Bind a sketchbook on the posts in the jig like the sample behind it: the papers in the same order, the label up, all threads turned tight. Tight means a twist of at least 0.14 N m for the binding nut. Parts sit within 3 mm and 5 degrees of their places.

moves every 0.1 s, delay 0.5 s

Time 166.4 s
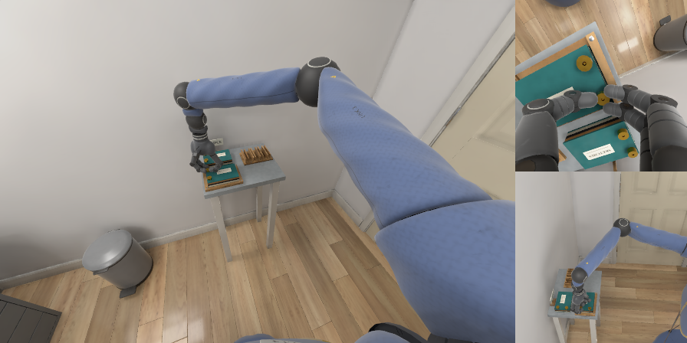C540 R442631411500600499407500536008t500483658i515514660m485514660e544526378

hold
Rt500503499i500497499m500497499
Rt500501500i500499500m500499500
Rt500499500i500501500m500501500
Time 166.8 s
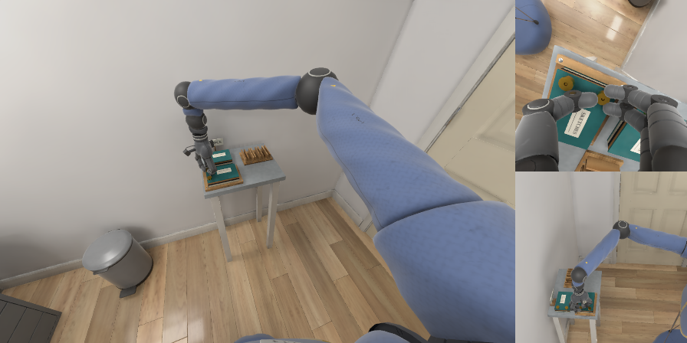C540 R442632410500600499444500583008t500483658i515514660m485514660e545531379

Rt500498500i500502500m500502500
Rt500496500i500503500m500503500
Rt500495500i500505500m500505500
Ri500506499m500507499
Ri500505499m500504499
Ri500502500m500502500
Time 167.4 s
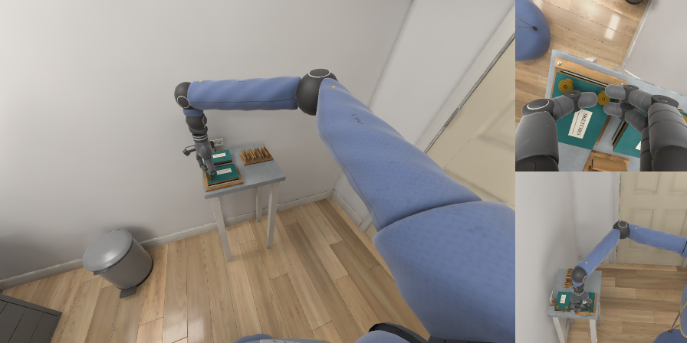C540 R442631410500600499444501583011t500482658i515516660m485516660e545531379

hold
R499499499501496500500e498495499
R499498499501480500500e496479496
R499496499500464500500t500500501e495475495
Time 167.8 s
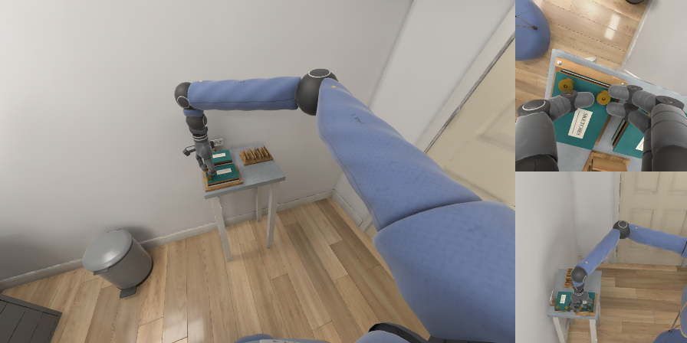C540 R442632410500600499443500582021t500478658i515522660m485522660e545531379

R499496500500455500500e495479495
R500498500500452500500
R500498500500451500500
R500498500500450500500
